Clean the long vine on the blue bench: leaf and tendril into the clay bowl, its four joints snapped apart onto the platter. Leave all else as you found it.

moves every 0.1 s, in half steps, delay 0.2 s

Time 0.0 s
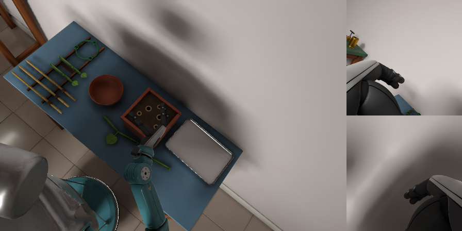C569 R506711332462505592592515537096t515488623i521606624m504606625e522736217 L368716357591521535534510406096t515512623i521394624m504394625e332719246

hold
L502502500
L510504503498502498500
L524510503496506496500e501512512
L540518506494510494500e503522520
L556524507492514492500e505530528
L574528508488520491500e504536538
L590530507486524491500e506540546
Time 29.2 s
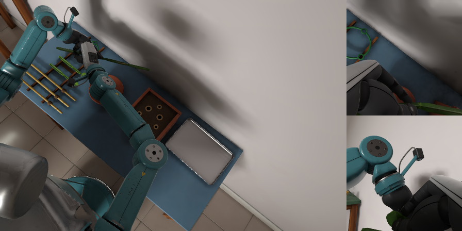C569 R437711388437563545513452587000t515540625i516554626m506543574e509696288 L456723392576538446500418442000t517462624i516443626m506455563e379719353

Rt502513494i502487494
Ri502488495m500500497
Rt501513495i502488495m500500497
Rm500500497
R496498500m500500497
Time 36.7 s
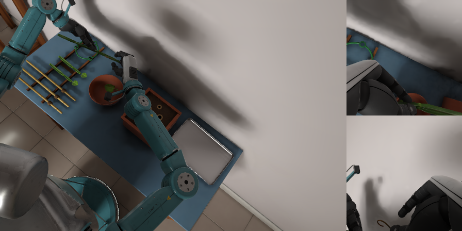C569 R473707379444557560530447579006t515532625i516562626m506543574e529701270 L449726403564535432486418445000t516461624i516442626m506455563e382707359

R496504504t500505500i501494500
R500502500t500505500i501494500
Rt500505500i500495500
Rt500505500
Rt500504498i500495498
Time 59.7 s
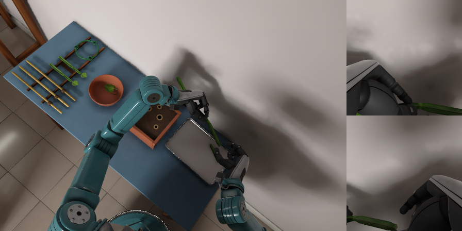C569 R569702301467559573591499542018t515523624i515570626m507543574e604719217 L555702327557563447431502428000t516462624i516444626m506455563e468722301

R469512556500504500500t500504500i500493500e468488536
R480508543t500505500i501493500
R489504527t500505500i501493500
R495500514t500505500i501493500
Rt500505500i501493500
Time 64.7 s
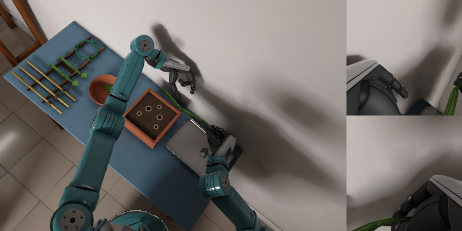C569 R562704315469559574592499539000t515535624i521552626m507545562e597715226 L539704349532560427408501460021t515478624i515428626m507456574e474695313

Ri501485494 L498488498500496500500
L494478496502492500500
L485476489504484502500
Rt506515495i500483493 L475478481504476502500
L468488470504472502500
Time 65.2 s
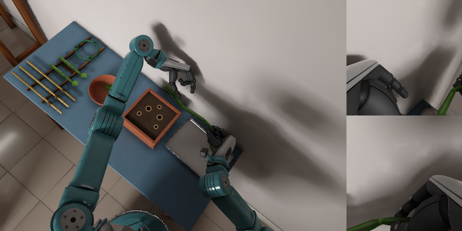C569 R562704315469559574592499539000t517535624i520553626m507545562e597715226 L538701348535561429410501457021t515478624i515428626m507456574e471699312

Ri498482492 L464496466504470502500
L468502468504474502500
L475508475504480502500
L485512483502490502500
L492510492
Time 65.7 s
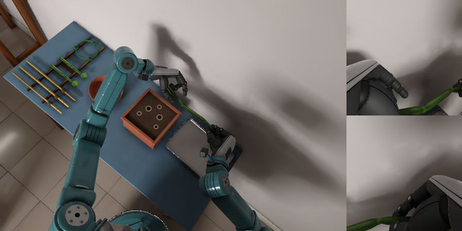C569 R562704315469559574592499539000t518534624i522552626m507545562e597715226 L531700341550565442423501436021t515478624i515428626m507456574e455714306

L498504498500500500500
hold
hold
L506504508502506502500t500498500i500503500
L511506515504510502500t500495500i500506500
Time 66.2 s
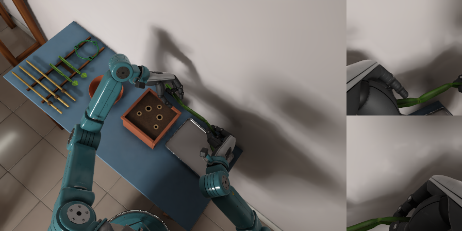C569 R562704315469560574592499539000t518534624i521552626m507545562e597715226 L529701340551565444425501433021t515478624i515428626m507456574e454716305

L513510517506512502500i500506500
L511516513504510502500t500496500i500507500
L506514508502506502500t500496500i501507500
L502510502t500496500i501507500
Lt500496500i501507500
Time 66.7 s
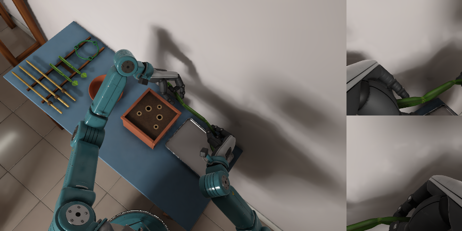C569 R562704315469560574592499539000t518534624i521552626m507545562e597715226 L532704343545568442420501440011t515473624i515436626m507456574e458712307

Lt500496500i501507500
Lt500496500i501507500
Lt500496500i501507499
Lt499500500i500503499
Lt500494498i501508497
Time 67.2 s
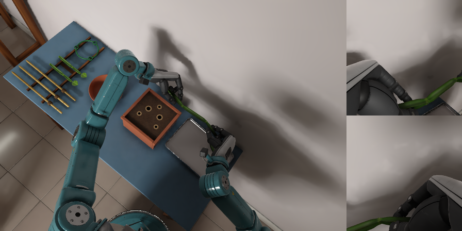C569 R562704315469560574592499539000t518534624i521552626m507545562e597715226 L532705343545568442420501440003t516468625i516444627m507456574e458713307

Lt501487496i502513495m500500497
Lt502483494i503516493
Lt501484495m500500497
Li502516494m500500497
Lm500500497
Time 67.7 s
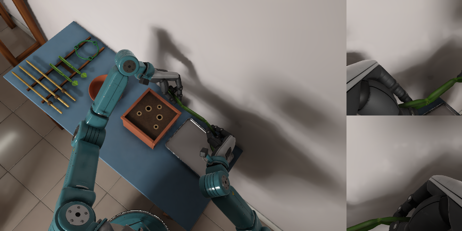C569 R562704315469560574592499539000t518534624i521552626m507545562e597715226 L532705343545568442420501440000t516466624i518447625m507456571e458713307

Lm500500497
hold
R500502500504500502500 L500504500498500498500m500500497
R500504498508500506500 L500510500496500494500
R500508498513500515500 L500520500491500489500
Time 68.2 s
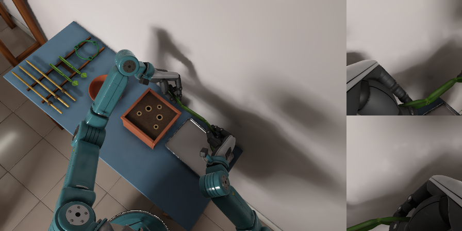C569 R562705315468558575592499539000t518534624i521552626m507545562e597716225 L532705343546567442420502440000t516466624i516447626m507456566e458713307

R500510500519500523500 L502530500483500483500m500499498
R500512500525500527500 L502538498479500477500
R500514500527500527500 L504542496477500475500
R498514502527500527500e494540460 L506542492477500475500
R498514502526500529500e490538461 L508540492477500475500
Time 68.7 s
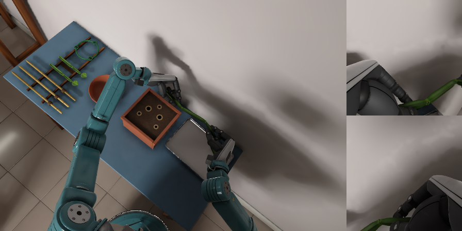C569 R562707315459538583591509540000t517534624i521552626m507545562e597725217 L532712342555550433421506439000t515466624i516447626m507455564e458721302

R498514502523500525500e488534467 L508532492481500479500
R498510502515500517500 L506522494487500485500
R498506502509500511500 L504514496492500492500
hold
hold
